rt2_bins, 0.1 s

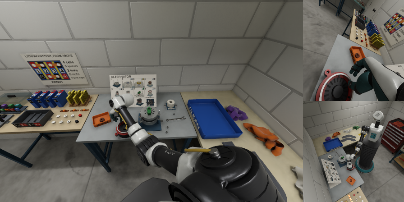R 602 -163 107, -6 -4 -100, 81 59 -7, 19, tips 15 30 124, 24 64 125, 6 64 126, -10 40 66, -22 40 59. Base. Head -37 41. Camera 61 -53 733, 60 -45 -66, -60 -80 0

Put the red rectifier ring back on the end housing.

0 129 130 125 128 129 128 202 128 128 128 128 128 128 128 128 128 128 128 128 128 128 128 128 128 128 128 128
